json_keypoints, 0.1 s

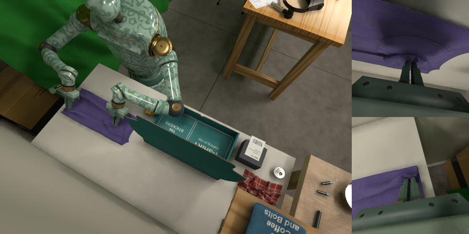R 583 -145 809, 57 -2 -82, -1 -100 1, 6. L 544 155 817, 57 0 -82, 0 100 0, 6. Base. Camera 756 622 1864, -36 -17 -92, -47 88 2
{"right": {"points": [515.1, -143.6, 907.5, 583.1, -132.6, 808.5, 582.8, -158.2, 808.7]}, "left": {"points": [475.9, 154.4, 916.0, 543.9, 167.5, 817.1, 543.9, 141.8, 817.1]}, "base": [0.0, 0.0, 0.000]}

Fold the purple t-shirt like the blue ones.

{"right": {"points": [515.6, -143.6, 906.8, 583.7, -129.6, 807.8, 583.3, -161.2, 808.0]}, "left": {"points": [474.7, 155.0, 915.8, 543.4, 170.9, 817.4, 543.4, 139.1, 817.4]}, "base": [0.0, -0.1, 0.000]}
